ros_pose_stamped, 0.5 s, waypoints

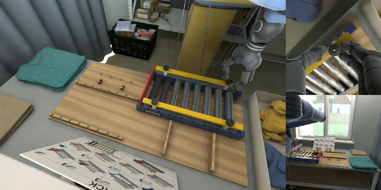R 550 67 136, 0 1 -100, 76 65 0, 30, tips 0 -27 177, 15 26 178, -15 26 178. Base. Camera 1105 -225 653, -57 -14 -81, -24 97 0
pose: {position: {x: 0.5499, y: 0.0675, z: 0.1364}, orientation: {x: -0.419, y: -0.908, z: -0.002, w: 0.002}}
gripper: {position: 0.0303}
thumb: {thumb_x: 0.0000, thumb_y: -0.0268, thumb_z: 0.1770}
index: {index_x: 0.0152, index_y: 0.0258, index_z: 0.1783}
middle: {middle_x: -0.0152, middle_y: 0.0261, middle_z: 0.1780}
base: {forward: 0.0000, left: 0.0000, turn_left: 0.000}

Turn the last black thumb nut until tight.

pose: {position: {x: 0.5523, y: 0.0669, z: 0.1358}, orientation: {x: -0.019, y: -1.000, z: -0.001, w: -0.001}}
gripper: {position: 0.0304}
thumb: {thumb_x: 0.0000, thumb_y: -0.0272, thumb_z: 0.1762}
index: {index_x: 0.0152, index_y: 0.0263, index_z: 0.1783}
middle: {middle_x: -0.0152, middle_y: 0.0261, middle_z: 0.1779}
